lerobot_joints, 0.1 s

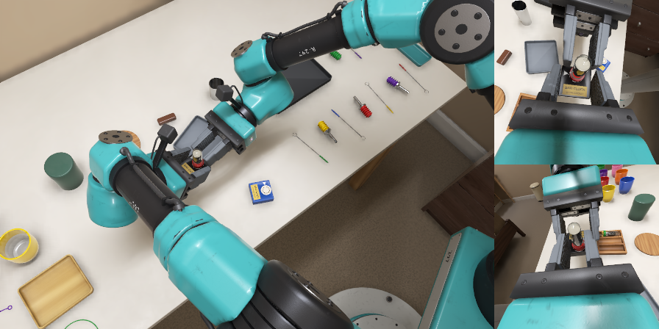R joints -1 53 81 77 57 49, 712 -25 166, 25 95 -20, 97 -25 0, 26. L joints -8 60 61 39 73 70, 721 6 150, -22 -82 -53, -97 26 1, 50. Camera 481 272 872, 18 -41 -90, -86 -51 5
{"right_j1.pos": -1.1, "right_j2.pos": 52.8, "right_j3.pos": 81.1, "right_j4.pos": 77.4, "right_j5.pos": 57.1, "right_j6.pos": 49.2, "right_grip.pos": 27, "left_j1.pos": -8.4, "left_j2.pos": 60.3, "left_j3.pos": 60.5, "left_j4.pos": 39.4, "left_j5.pos": 73.5, "left_j6.pos": 70.2, "left_grip.pos": 53}

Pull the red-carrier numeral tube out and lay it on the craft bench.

{"right_j1.pos": -1.5, "right_j2.pos": 53.2, "right_j3.pos": 80.8, "right_j4.pos": 77.6, "right_j5.pos": 56.8, "right_j6.pos": 49.2, "right_grip.pos": 27, "left_j1.pos": -8.4, "left_j2.pos": 60.3, "left_j3.pos": 60.5, "left_j4.pos": 39.4, "left_j5.pos": 73.5, "left_j6.pos": 70.2, "left_grip.pos": 42}
